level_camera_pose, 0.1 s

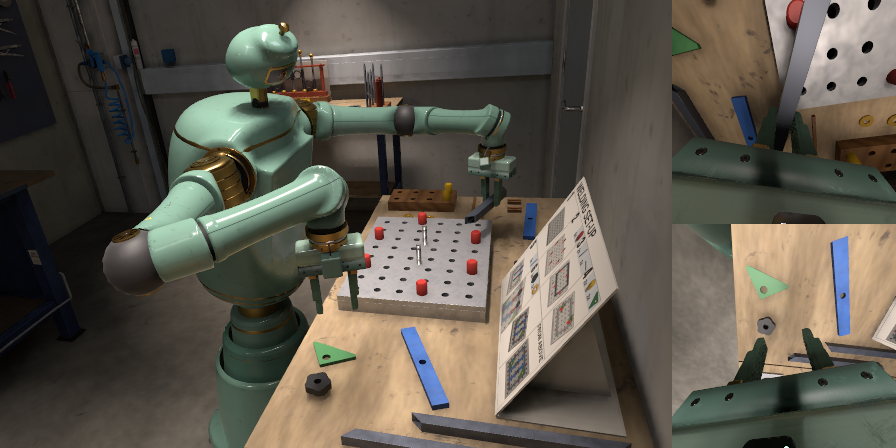R -51 505 761, 1 100 0, 100 -1 8, 50. L 355 565 1272, 2 100 1, -77 1 64, 20. Base. Camera 674, -4 42 91, 99 10 0
R487626440501600500600499508050 L589641568502600501423501564020 B500500500

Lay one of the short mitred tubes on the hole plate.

L576641569500600501455499589010
